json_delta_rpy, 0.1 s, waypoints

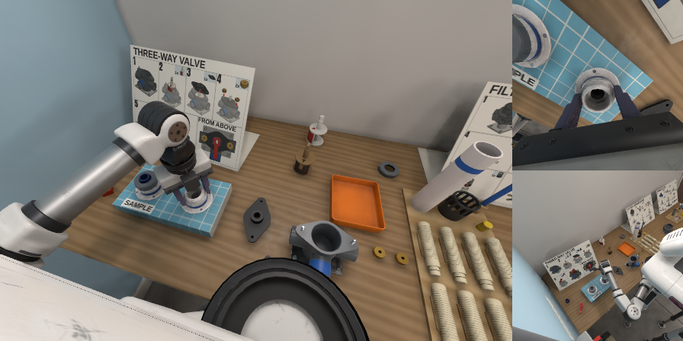R 472 253 884, -1 0 -100, 76 -64 0, 56. Base. Camera 243 21 1334, 60 18 -78, 28 -96 0

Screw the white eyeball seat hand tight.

{"arm": {"position": {"x": -0.7, "y": 0.7, "z": 0.0}, "rotation": {"roll": 0.0, "pitch": 0.0, "yaw": 6.1}, "grip": 0.42}, "base": {"forward": -0.7, "left": -0.1, "turn_left": 0.0}}
